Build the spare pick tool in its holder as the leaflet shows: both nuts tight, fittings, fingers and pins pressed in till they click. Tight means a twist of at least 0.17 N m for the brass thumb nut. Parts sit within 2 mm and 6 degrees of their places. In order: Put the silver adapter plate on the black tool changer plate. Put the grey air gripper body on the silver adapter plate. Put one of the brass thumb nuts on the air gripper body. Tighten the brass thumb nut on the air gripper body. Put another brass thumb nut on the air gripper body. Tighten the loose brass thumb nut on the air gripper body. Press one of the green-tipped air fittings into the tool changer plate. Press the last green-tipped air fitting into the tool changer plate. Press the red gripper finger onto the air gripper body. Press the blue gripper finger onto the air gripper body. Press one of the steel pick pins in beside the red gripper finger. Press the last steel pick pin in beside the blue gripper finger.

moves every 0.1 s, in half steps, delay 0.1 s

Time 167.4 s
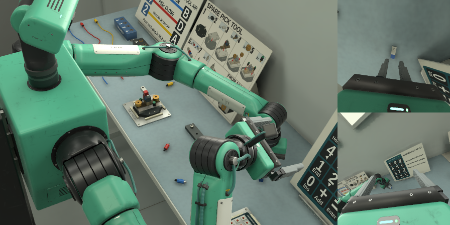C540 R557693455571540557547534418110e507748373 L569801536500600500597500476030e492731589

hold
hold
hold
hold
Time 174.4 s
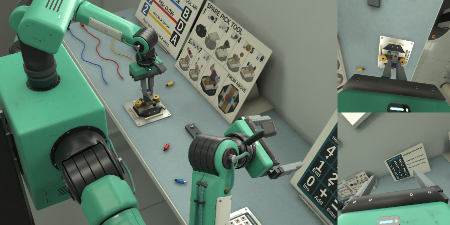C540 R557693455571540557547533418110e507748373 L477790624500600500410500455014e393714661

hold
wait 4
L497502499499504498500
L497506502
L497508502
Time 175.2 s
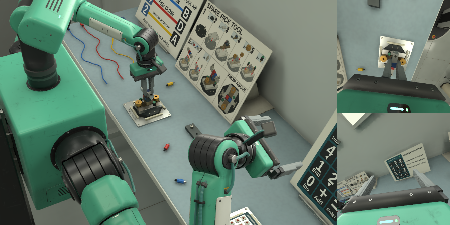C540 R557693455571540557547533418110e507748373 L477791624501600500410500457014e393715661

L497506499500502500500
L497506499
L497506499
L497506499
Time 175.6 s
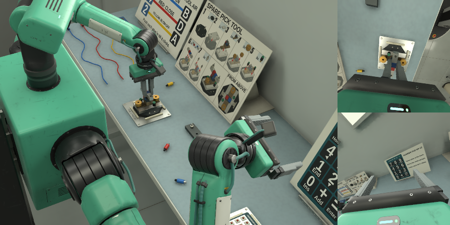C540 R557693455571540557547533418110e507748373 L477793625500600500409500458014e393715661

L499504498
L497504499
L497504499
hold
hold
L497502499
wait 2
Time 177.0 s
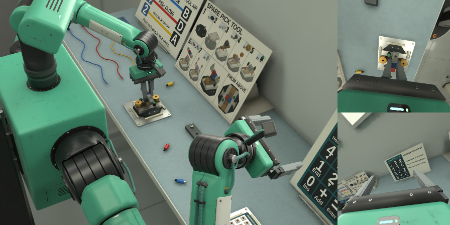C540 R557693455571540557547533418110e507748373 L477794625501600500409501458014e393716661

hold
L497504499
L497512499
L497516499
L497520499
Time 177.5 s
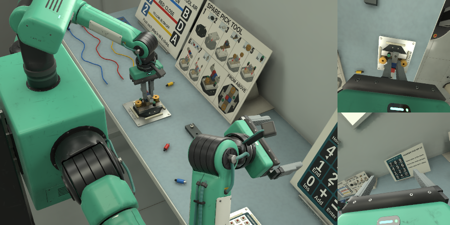C540 R557693455571540557547533418110e507748373 L477795625501600501409501458014e394716661

L497522499
hold
L497520499498498501500
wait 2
L497514499
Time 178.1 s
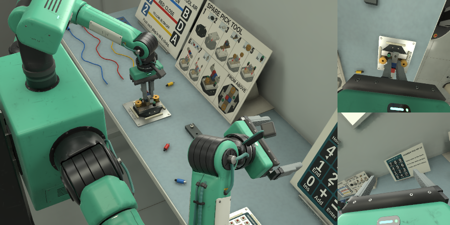C540 R557693455571540557547534418110e507748373 L477795625501600501409501458014e394716661

L497508499
L497502499
L497496499
hold
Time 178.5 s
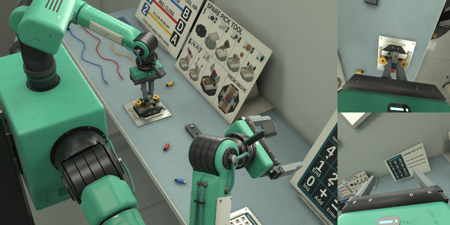C540 R557693455571540557547533418110e507748373 L477795625500600500410501457014e394716661

hold
hold
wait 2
L497496499500500500510
hold
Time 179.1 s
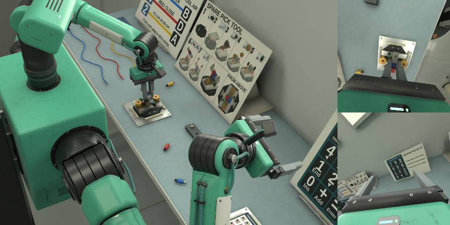C540 R557693455571540557547533418110e507748373 L477795625500600500410501457022e394716661

hold
hold
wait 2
L499482498
L503466493497498499505
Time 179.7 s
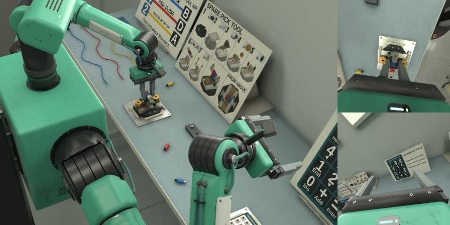C540 R557693455571540557547533418110e507748373 L477795625500600500410500457024e394716661

L524462478492486491500
L551468460484470482500e519494500
L574480444477458474500e532502499
L590492436472450470500e541512498
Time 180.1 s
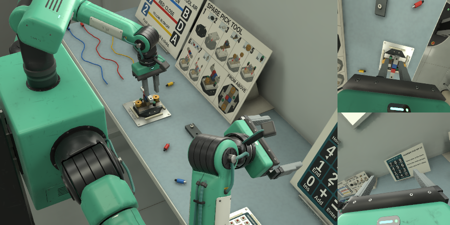C540 R557693455571540557547533418110e507748373 L485787619510599493417504444029e397715661

L595500433471446468500
L595500433470446467500
L590504436473448467500
L581514444475452471500
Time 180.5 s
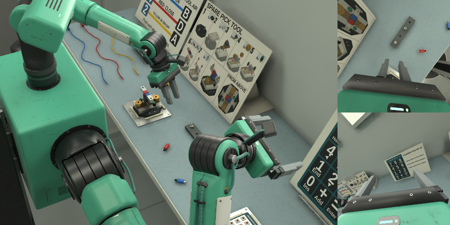C540 R557693455571540557547533418110e507748373 L505787605537591482446505416029e406721661

L560532459481466476500
L537544475488480484500
L517544490495490491500
L503534498
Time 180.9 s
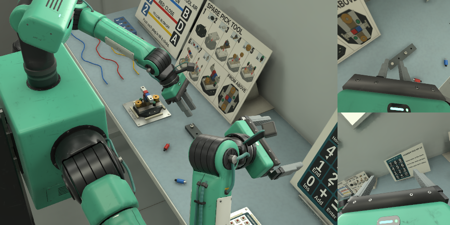C540 R557693455571540557547533418110e507748373 L517794597553583481466500406029e412729659

L497522499
L497512499e506500499
hold
L498500501
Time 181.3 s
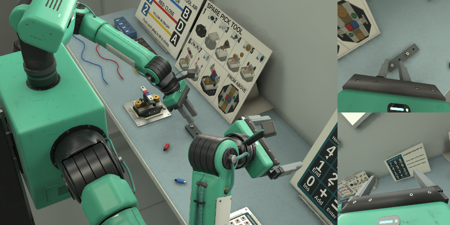C540 R557693455571540557547533418110e507748373 L517799596554582481467500406029e412730659

hold
hold
hold
L498512501
L499526503
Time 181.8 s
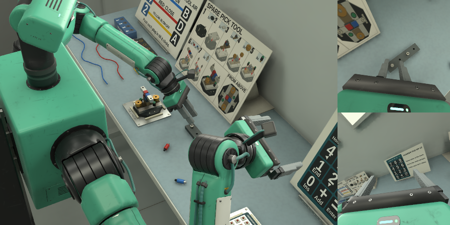C540 R557693455571540557547533418110e507748373 L517799597554582481467500406029e412731658

L498534501
L498532501
L498522501
L497512499
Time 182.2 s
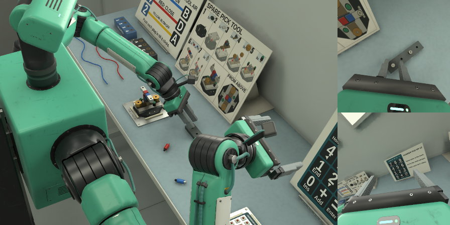C540 R557693455571540557547533418110e507748373 L517805597554582481467500406029e413733658

L497504499
hold
hold
L498498501500500500471
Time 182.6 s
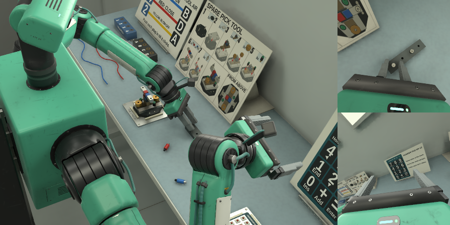C540 R557693455571540557547533418110e507748373 L517807597554582481467500406029e413734657

hold
hold
hold
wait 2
L497486499
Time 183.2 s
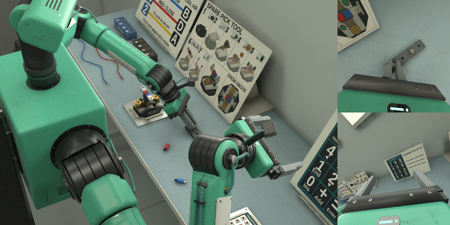C540 R557693455571540557547533418110e507748373 L517807597554582481467500406010e413734658

L497470499
L497450499
L496436500e495468508
L490428506e489460509
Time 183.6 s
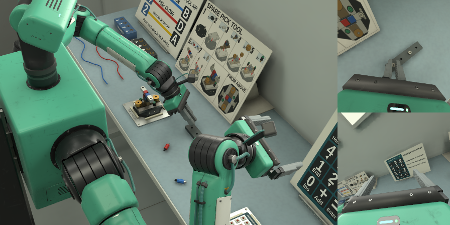C540 R557693455571540557547533418110e507748373 L517801597554582481467500406010e412732658

L481426514
L460438531
L440454548
L425474562
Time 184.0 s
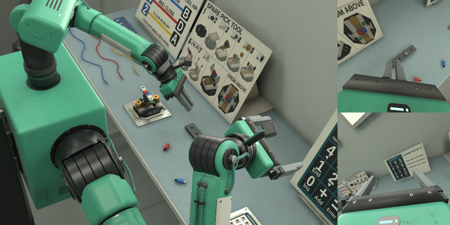C540 R557693455571540557547534418110e507748373 L513787600554582482467500406010e406724660

L418492566
L416500570
L418500569
L418498569
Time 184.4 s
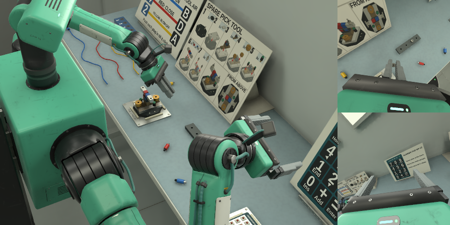C540 R557693455571540557547533418110e507748373 L494784617554582481467500406010e376717659

L418498566
L428500558
L440502548
L461504533
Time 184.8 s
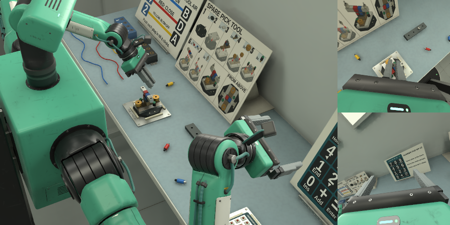C540 R557693455571540557547533418110e507748373 L478784630554582481467500406010e358713653

L476506522
L487508510
L493506504
L496502500
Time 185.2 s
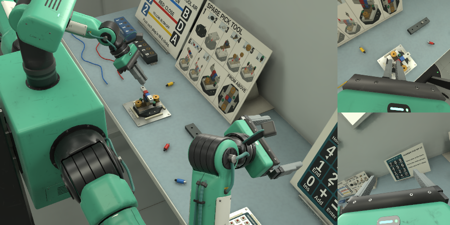C540 R557693455571540557547533418110e507748373 L474785634554582481467500406010e355712652

L497500499
hold
hold
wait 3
L497502499
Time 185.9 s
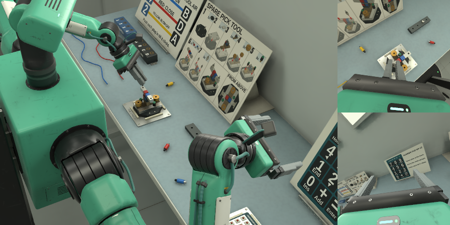C540 R557693455571540557547533418110e507748373 L474786634554582482467500406010e355712652

L498506501
L498508501
L500506500
L499504498
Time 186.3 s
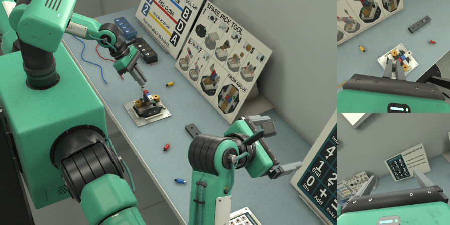C540 R557693455571540557547533418110e507748373 L474788635554582481467500406010e355712652

L499504498
L497506499
L497506499
L497504499
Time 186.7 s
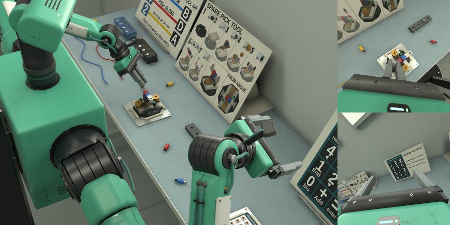C540 R557693455571540557547533418110e507748373 L474788635554582481467500406010e356712652

hold
hold
L497508499
L497512499
L497516499
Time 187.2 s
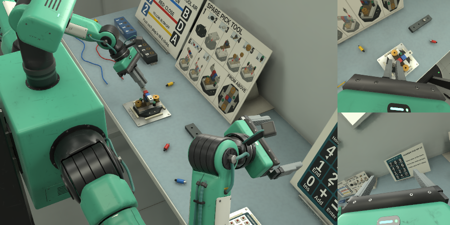C540 R557693455571540557547533418110e507748373 L474789635554582482467501406010e356712652

L499518498
hold
hold
hold
L497502499
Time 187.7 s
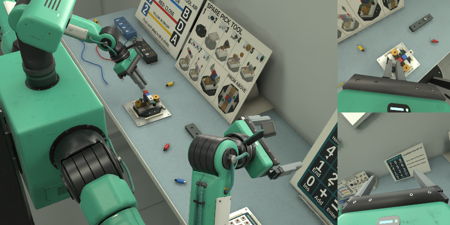C540 R557693455571540557547533418110e507748373 L474790635554582482467501406010e356712653

L497496499
hold
L497496499
hold
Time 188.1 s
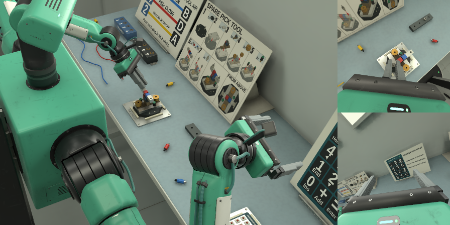C540 R557693455571540557547533418110e507748373 L474790635554582481467500406010e356712653

hold
hold
L497496499500500500510
hold
hold
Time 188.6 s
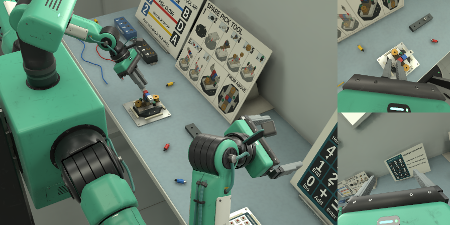C540 R557693455571540557547533418110e507748373 L474790635554582481467500406021e356712652

hold
hold
hold
L499484498
L500468496500500500508
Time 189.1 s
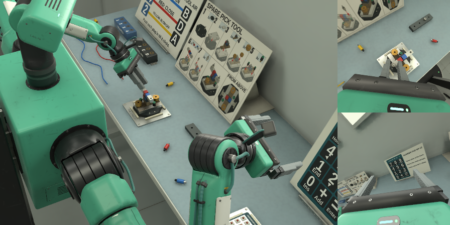C540 R557693455571540557547533418110e507748373 L474789635554582481467500406020e356712652

L511460484
L526466470
L550478447
L569490428e585520533
